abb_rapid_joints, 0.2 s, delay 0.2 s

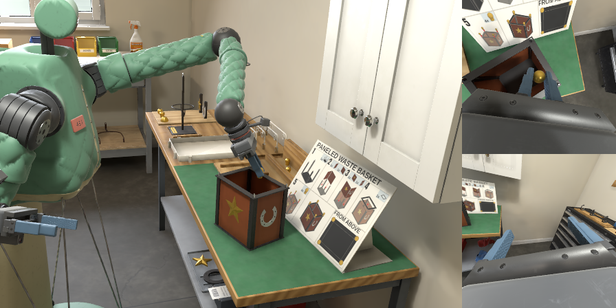R joints -19 19 78 143 86 -69 136, 346 -629 340, 100 3 -7, 6 -91 42, 110. L joints 108 23 -108 114 -111 73 94, 736 -70 251, 51 -3 -86, -4 -100 1, 22. Torso joints 667. Camera 726 -1423 846, -6 93 -37, 100 8 5
T_ROB_R: MoveAbsJ [-19.1,19.4,77.6,143.4,86.4,-68.5,136.4], vmax, fine, tool0;
T_ROB_R: g_MoveTo 110.0;
T_ROB_L: MoveAbsJ [108.0,22.6,-107.6,113.7,-110.8,73.2,94.2], vmax, fine, tool0;
T_ROB_L: g_MoveTo 22.4;
Set_torso [666.6];

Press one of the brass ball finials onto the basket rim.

T_ROB_R: MoveAbsJ [-19.1,19.4,77.6,143.6,86.3,-68.5,136.5], vmax, fine, tool0;
T_ROB_L: MoveAbsJ [106.6,16.8,-106.9,111.3,-111.4,73.6,96.7], vmax, fine, tool0;
T_ROB_L: g_MoveTo 0.0;
